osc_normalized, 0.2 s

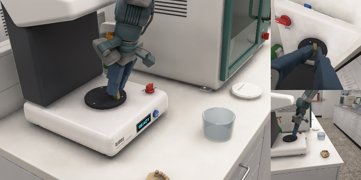R 739 183 127, 23 24 -94, -72 70 0, 8. Camera -110 236 581, 87 -12 -48, -16 -99 -6

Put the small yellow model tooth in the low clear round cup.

[-0.035, -0.054, 0.088, 0.004, 0.003, 0.000, 0.87]
